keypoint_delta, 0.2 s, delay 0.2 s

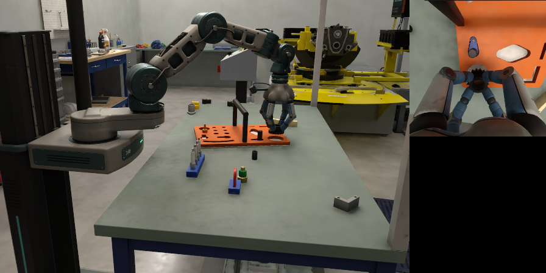R 269 368 1318, 0 100 0, 64 0 77, 33, tips 0 -25 156, 27 0 157, 0 27 157, -25 0 157. Base. Camera 436, 0 30 95, 100 0 0

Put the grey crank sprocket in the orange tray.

R499507500510500511491500488t500521490i465502479m502464478r532502480 B500500500
